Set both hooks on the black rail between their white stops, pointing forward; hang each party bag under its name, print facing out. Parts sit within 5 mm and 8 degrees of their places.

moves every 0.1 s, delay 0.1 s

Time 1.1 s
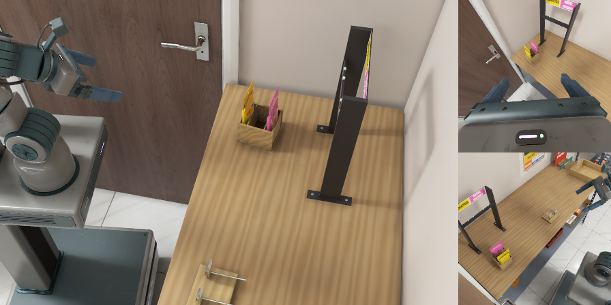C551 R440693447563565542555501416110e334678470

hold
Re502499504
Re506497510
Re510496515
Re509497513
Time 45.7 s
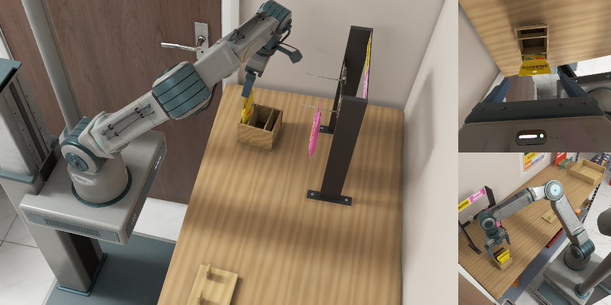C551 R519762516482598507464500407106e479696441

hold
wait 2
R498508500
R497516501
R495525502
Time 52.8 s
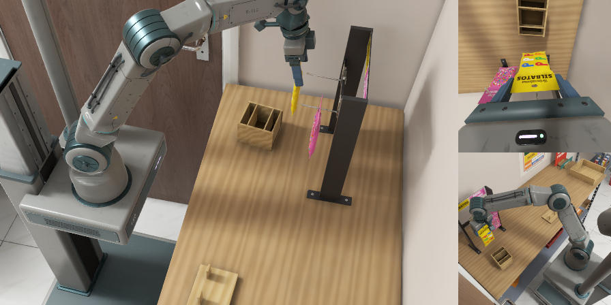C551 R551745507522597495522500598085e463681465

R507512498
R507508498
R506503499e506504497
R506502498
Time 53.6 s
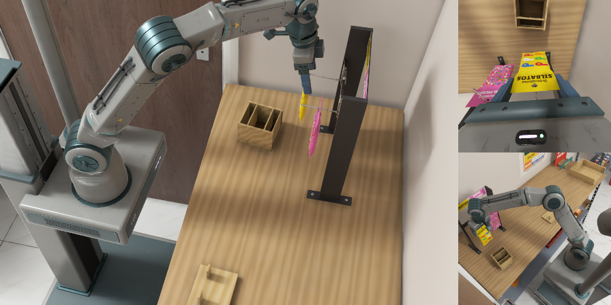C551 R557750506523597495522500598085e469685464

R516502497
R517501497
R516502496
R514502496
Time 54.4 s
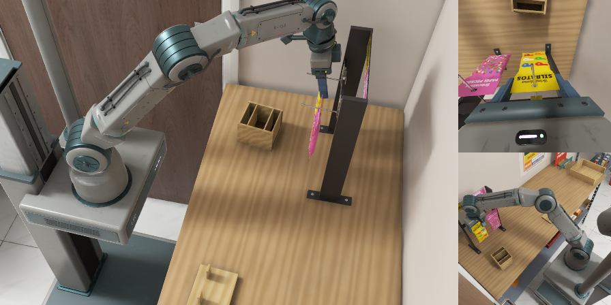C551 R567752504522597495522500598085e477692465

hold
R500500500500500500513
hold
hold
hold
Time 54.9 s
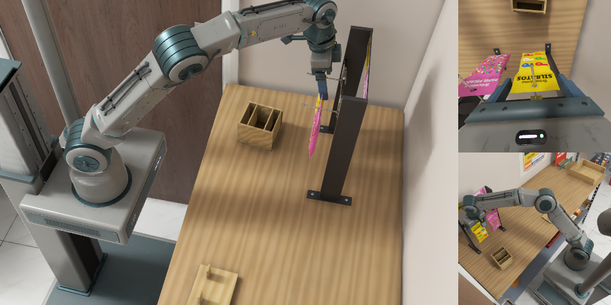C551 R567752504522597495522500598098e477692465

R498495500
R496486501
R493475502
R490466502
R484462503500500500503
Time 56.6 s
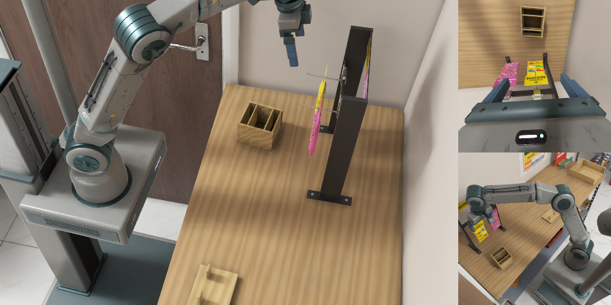C551 R546726508523597495522500598108e459679466

hold
hold
hold
hold
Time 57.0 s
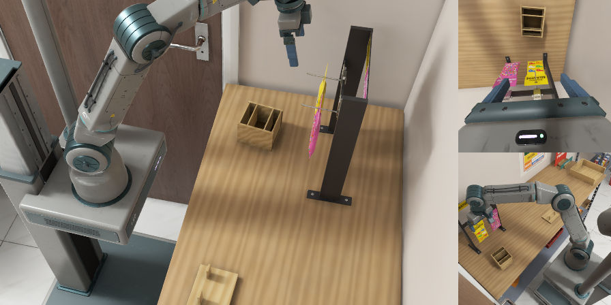C551 R546726508523597495522500598108e459679466

hold
hold
hold
hold
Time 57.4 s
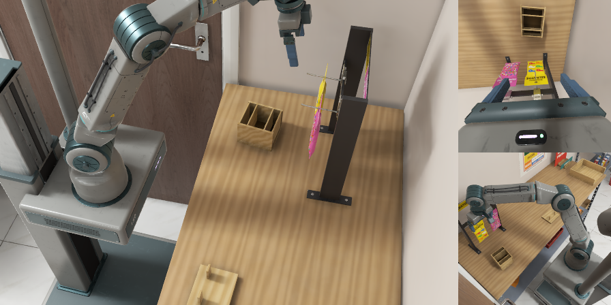C551 R546726508523597495522500598108e459679466

done
